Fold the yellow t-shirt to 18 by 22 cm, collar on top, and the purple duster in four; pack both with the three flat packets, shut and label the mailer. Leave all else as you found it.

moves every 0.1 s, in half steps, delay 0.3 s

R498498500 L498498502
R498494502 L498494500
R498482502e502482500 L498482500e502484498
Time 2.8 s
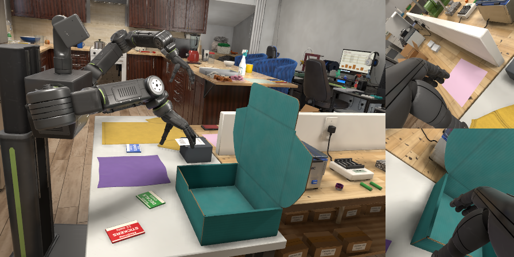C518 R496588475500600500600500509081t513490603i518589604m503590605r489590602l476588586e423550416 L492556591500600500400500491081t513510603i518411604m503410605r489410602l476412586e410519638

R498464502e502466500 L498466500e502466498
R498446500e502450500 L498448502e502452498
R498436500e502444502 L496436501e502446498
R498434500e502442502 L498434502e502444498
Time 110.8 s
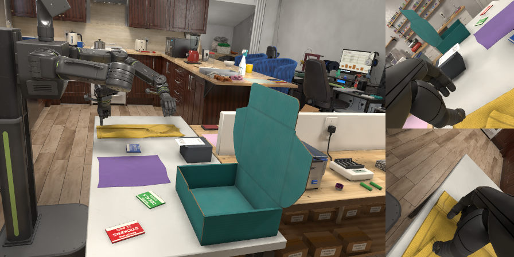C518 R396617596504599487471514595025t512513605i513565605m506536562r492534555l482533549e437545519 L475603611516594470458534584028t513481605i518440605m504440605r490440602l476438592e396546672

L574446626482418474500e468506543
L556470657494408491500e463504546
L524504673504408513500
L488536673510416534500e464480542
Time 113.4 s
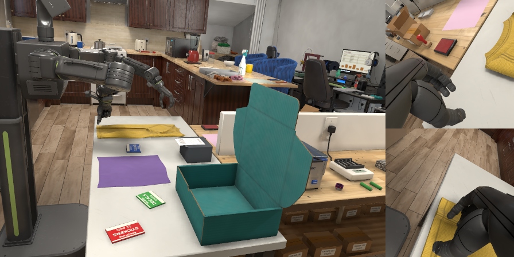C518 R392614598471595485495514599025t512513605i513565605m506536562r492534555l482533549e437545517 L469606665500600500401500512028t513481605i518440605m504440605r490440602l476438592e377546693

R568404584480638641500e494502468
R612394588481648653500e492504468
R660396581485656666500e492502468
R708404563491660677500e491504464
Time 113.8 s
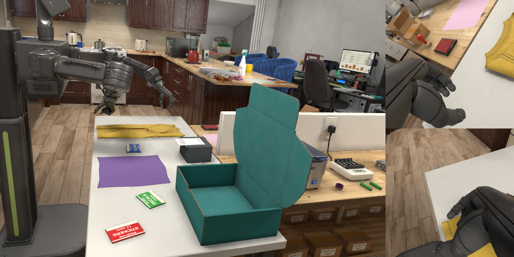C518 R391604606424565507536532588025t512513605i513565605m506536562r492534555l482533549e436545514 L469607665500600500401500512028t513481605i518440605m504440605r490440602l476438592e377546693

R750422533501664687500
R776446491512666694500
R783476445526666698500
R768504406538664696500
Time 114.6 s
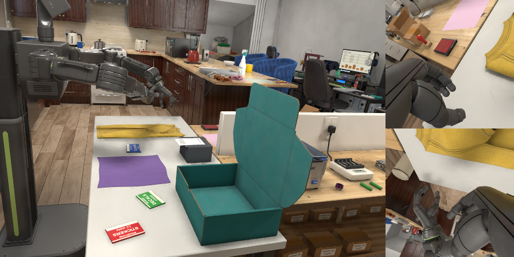C518 R468578616558475578470582549025t512513605i513565605m506536563r492534555l482533549e433545502 L469606665500600500401500512028t513481605i518440605m504440605r490440602l476438592e377546693

R548566395575638651500e499494496
R516556415572628638500e500496498 L498498500
R493546438565618622500e500498500
R480536454557608606500e502498502
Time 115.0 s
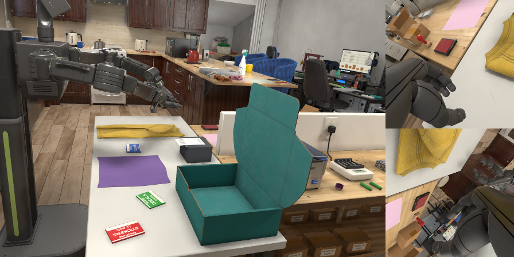C518 R493591592590542509481519596025t512513605i513565605m506536563r492534555l482533549e432544500 L469606665500600500401500512028t513481605i518440605m504440605r490440602l476438592e377547693

R473524469548594590500e502496502
R472516478539580576500e502496502
R474508487531564561500e502498502
R481504492522548545500e502498502
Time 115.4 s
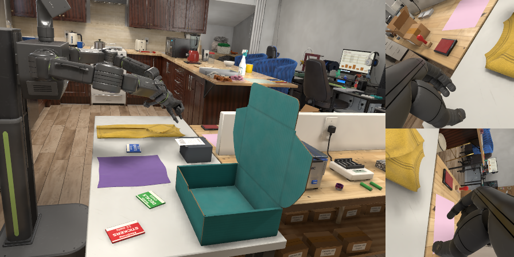C518 R492600581546588489538492592025t512513605i513565605m506536563r492534555l482533549e431544499 L469606665500600500401500512028t513481605i518440605m504440605r490440602l476438592e377546693

R487500495515530529500
hold
hold
R496500499
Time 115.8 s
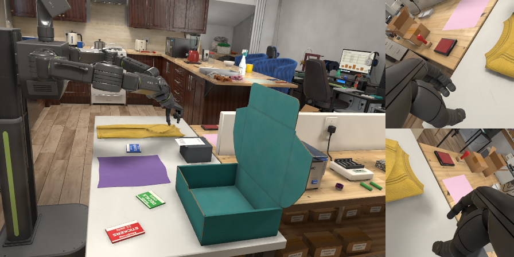C518 R486603579504600498575498566025t512513605i513565605m506536563r492534555l482533549e431543499 L469606665500600500401500512028t513481605i518440605m504440605r490440602l476438592e377546693

hold
hold
hold
R502500511 L502500490
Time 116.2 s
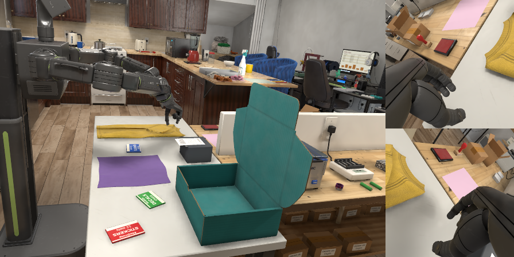C518 R485603579500600500578500563025t512513605i513565605m506536563r492534555l482533549e431543499 L469606665500600500401500512028t513481605i518440605m504440605r490440602l476438592e377546693

R506504523t500501500 L508502481
R511510541t500507499i500494499m500500499 L515508466
R514516554t500503500i500498500m499500500 L518512457500498500500
R515522560t500504500i500496500 L521516451
R515524562t501509499i501491499m500500498r500500498l501500499 L521518451498496498500
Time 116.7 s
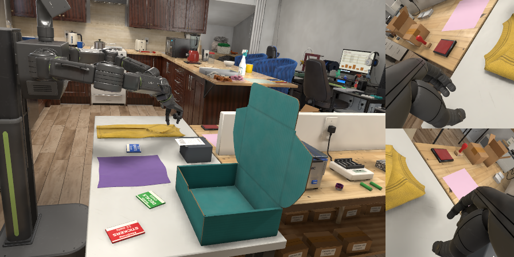C518 R486604582500600500577500563023t512515604i513564605m506536562r492534555l482533549e433544502 L470607663500600500401500512028t513481605i518440605m504440605r490440602l476438592e378547691

R513528559t500502500i500498500m501500500r500499500l501499501 L521522451
R512530557t501508499i501492499m500500499r500500499l500500499 L519526453
R510534555t499496501i499503501m500500501r500500501l500500501 L517528452500498498500
R508534552t499497500 L519528455e529514465
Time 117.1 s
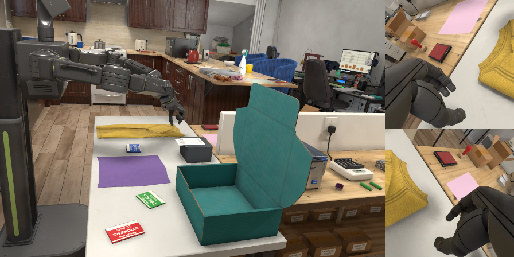C518 R489608592499600500577501563012t513522604i513557605m505536561r492534554l482533549e436547512 L474610655500600500401500510028t513481605i518440605m504440605r490440602l476438592e383549687

R506538552t499496501m500500501r500500501 L516530456500498498500e531514463
R505540550500502498500t500498500i500501500 L516532458500496498500
R503544549 L516536458
R502548545500504498500 L516540460500496498500
